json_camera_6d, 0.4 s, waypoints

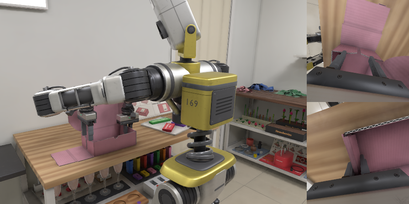R -136 179 1251, -2 97 23, -80 12 -59, 14. L -312 158 1108, -2 97 25, -61 -21 76, 68. Base. Camera 505, 1 -97 -24
{"right": {"position": [-0.136, 0.179, 1.251], "rotation": [0.606, 0.194, -0.772, -0.795, 0.122, -0.594], "gripper": 0.014}, "left": {"position": [-0.312, 0.158, 1.108], "rotation": [-0.792, 0.135, -0.595, -0.610, -0.206, 0.765], "gripper": 0.068}, "base": [0.000, 0.000, 0.000]}

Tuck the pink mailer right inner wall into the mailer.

{"right": {"position": [-0.135, 0.177, 1.252], "rotation": [0.603, 0.197, -0.773, -0.798, 0.132, -0.588], "gripper": 0.006}, "left": {"position": [-0.311, 0.166, 1.107], "rotation": [-0.792, 0.139, -0.595, -0.611, -0.196, 0.767], "gripper": 0.069}, "base": [0.000, 0.000, 0.000]}
